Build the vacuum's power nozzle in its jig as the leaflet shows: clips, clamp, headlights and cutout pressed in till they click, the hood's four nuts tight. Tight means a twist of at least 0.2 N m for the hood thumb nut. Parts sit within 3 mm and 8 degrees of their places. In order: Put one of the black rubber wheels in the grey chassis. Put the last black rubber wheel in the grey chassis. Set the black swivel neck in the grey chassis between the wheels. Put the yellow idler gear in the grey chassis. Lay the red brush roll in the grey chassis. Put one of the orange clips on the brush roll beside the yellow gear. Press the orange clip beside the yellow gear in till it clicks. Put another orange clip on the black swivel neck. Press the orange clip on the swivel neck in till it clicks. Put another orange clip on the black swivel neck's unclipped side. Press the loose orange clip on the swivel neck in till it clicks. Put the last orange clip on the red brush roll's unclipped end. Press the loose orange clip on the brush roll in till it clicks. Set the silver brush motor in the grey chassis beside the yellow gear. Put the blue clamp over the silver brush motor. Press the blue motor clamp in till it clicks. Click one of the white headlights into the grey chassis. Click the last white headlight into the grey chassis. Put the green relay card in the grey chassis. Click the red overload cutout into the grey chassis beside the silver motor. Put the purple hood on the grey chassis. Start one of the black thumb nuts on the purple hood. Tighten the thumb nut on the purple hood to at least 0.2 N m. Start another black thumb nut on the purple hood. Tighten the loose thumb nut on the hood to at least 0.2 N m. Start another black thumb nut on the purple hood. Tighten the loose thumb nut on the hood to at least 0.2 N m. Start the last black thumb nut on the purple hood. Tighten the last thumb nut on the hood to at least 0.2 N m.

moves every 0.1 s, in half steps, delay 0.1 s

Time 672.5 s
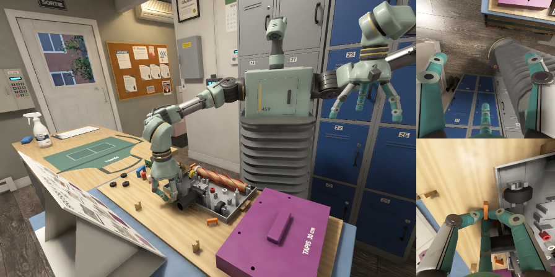C521 R460606389500600500599500515009t500488647i511507647m489506647e444553458 L614543391500600500400500504142t500582647i571459647m429459647e683493399

Rt500504498i496497498m504498498
Rt500507496i492494495m508495495
Rt500510495i488493493m511494493
Rm510494494
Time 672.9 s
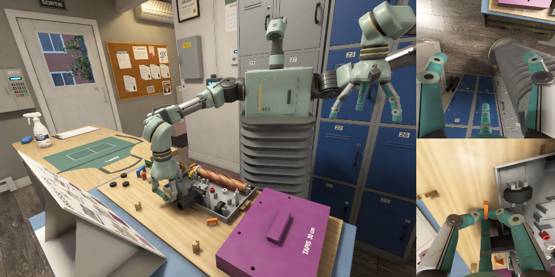C521 R460606389500600500599500515007t500489647i511506647m491505646e444553458 L614543391500600500400500504142t500582647i571459647m429459647e683493399

Rt500508496
Ri490493494m509495495
hold
hold
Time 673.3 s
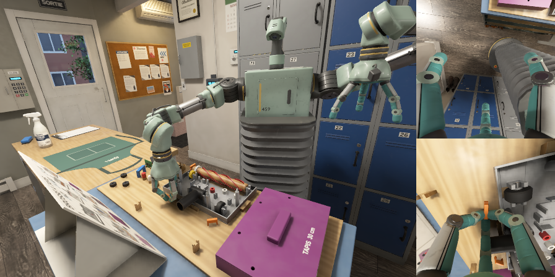C521 R460606389500600500599500515006t500490646i510506646m491505646e444553458 L614543391500600500400500504142t500582647i571459647m429459647e683493399

R502466504
R504436503500494500500
R506412504500468500500
R512412507500436500500
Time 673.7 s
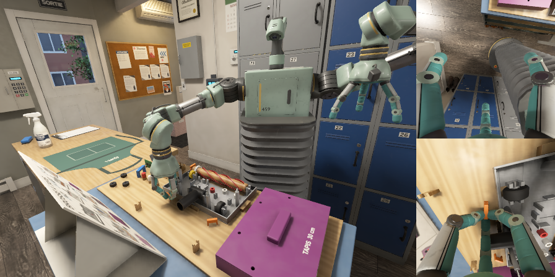C521 R460602389500600500599500515006t500490646i510506646m491505646e443551457 L614543390500600500400500504142t500582647i571459647m429459647e683493399

R521420512501406502500
R530432516501390502500
R542448522501382502500
R553464526502378499500
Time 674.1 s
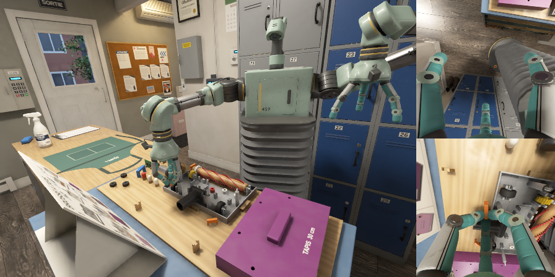C521 R463589391500600500582500557006t500490646i510506646m491505646e441541457 L614543391500600500400500504142t500582647i571459647m429459647e683493399

R561480530502378499500
R562496532502378499500
R560514531500380500500
R552530528500384500500
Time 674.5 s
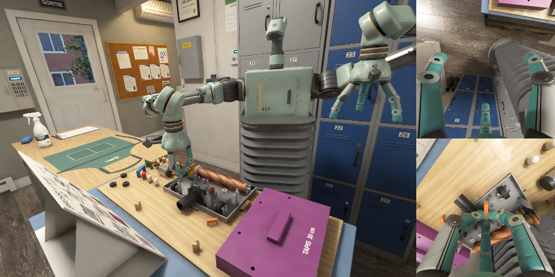C521 R472584395499600501526500597006t500490646i510506646m491505646e441535457 L614543391500600500400500504142t500582647i571459647m429459647e683493399

R538548519500408500500
R524558513500438500500
R512546505500468500500
R504524505
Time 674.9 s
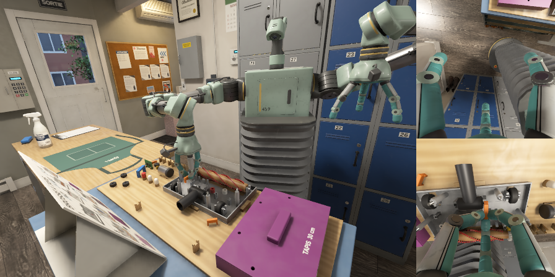C521 R479592398498600500469499595006t500490646i510506646m491505646e441537457 L614543391500600500400500504142t500582647i571459647m429459647e683493399

hold
hold
hold
R501500502503502501500
R501502502
